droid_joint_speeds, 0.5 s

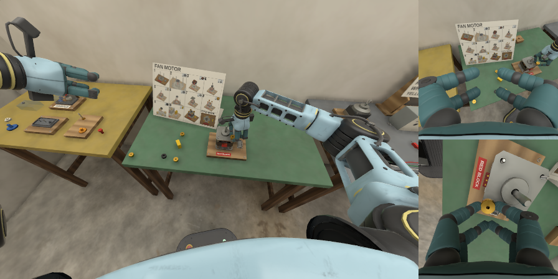R joints 67 44 -72 93 -107 92 -136, 504 -207 940, 0 -1 -100, 100 4 0, 18, tips 18 -17 130, 19 17 130, -19 5 126, -19 -5 126. L joints 44 48 -5 120 -106 88 -85, 523 225 1237, 67 -47 -57, -58 -82 0, 24, tips 19 20 109, 19 -20 109, -19 -20 109, -19 20 109. Torso joints 749. Base. Camera 128 -13 1441, 60 -10 -79, -17 -99 0

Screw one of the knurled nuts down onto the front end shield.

[-0.20, -0.02, 0.21, 0.15, -0.13, 0.12, 2.10, 0.97, 0.000, -0.017, 0.010, 0.000, 0.019, 0.015, 0.000, 0.023, 0.017, 0.000, -0.025, 0.018, -0.01, 0.00, 0.00, 0.00, 0.00, 0.00, 0.00, 0.79, 0.000, 0.000, 0.000, 0.000, 0.000, 0.000, 0.000, 0.000, 0.000, 0.000, 0.000, 0.000, 0.002, 0.000, 0.000, 0.000]
